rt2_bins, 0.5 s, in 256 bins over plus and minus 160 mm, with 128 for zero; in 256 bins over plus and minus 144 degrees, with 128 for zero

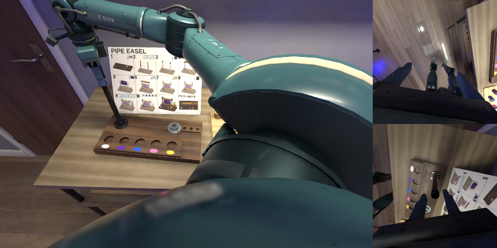R 590 -312 264, -1 0 -100, 82 -57 0, 40. L 376 180 337, 0 0 -100, 0 -100 0, 110. Base. Head -56 48. Camera 74 -65 584, 37 -55 -74, -83 -56 0

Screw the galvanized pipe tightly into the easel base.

0 67 71 155 128 128 124 162 128 128 128 128 128 128 0 128 128 128 128 128
